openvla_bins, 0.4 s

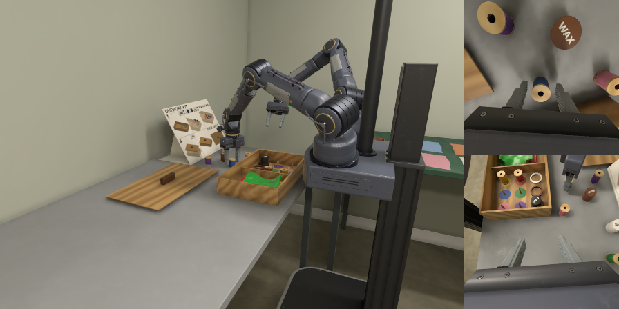R 218 -156 1639, -25 93 -27, -91 -13 40, 60. L 0 30 1508, 0 95 30, 78 -19 60, 52. Base. Camera 510, 1 -95 -30

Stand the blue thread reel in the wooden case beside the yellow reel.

128 128 128 128 128 128 140 128 137 131 128 128 128 119 128 128 128
